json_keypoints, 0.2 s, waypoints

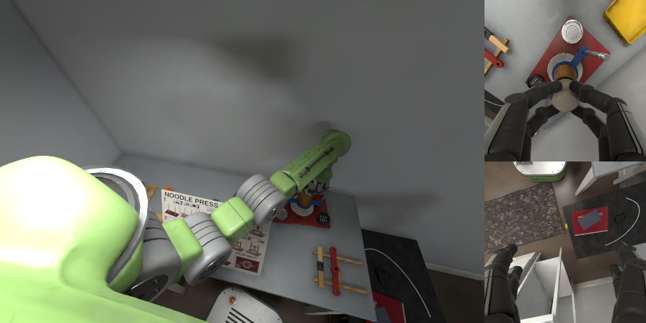R 206 -561 262, 0 0 -100, 100 1 0, 126, tips 18 -74 147, 18 74 147, -18 74 147, -18 -74 147. L 601 -22 211, 0 -1 -100, 53 85 0, 8, tips 19 12 146, 18 -12 145, -18 -14 146, -18 15 146. Base. Head 28 50. Camera 101 34 872, 56 30 -77, 47 -88 0
{"right": {"points": [206.3, -561.1, 381.7, 133.0, -561.9, 261.8, 279.1, -560.6, 261.6], "thumb": [18.4, -73.8, 146.7], "index": [18.4, 73.7, 146.7], "middle": [-18.4, 73.7, 146.7], "ring": [-18.4, -73.7, 146.7]}, "left": {"points": [601.1, -21.3, 330.7, 609.0, -10.0, 210.6, 593.8, -34.0, 210.7], "thumb": [18.7, 12.5, 145.6], "index": [18.4, -11.9, 145.3], "middle": [-18.4, -14.5, 145.7], "ring": [-18.4, 15.3, 145.6]}, "base": [0.0, 0.0, 0.000], "head": [0.488, 0.875]}

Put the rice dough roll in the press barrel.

{"right": {"points": [206.2, -561.1, 381.6, 133.0, -562.1, 261.8, 279.1, -560.8, 261.5], "middle": [-18.4, 73.6, 146.7], "ring": [-18.4, -73.6, 146.7]}, "left": {"points": [600.6, -21.7, 319.3, 606.3, -13.9, 199.2, 595.6, -30.8, 199.3], "thumb": [18.0, 10.0, 144.5], "index": [18.4, -7.9, 143.6], "middle": [-18.4, -10.1, 144.0], "ring": [-18.4, 11.5, 144.5]}, "base": [0.0, -0.1, 0.000], "head": [0.486, 0.875]}
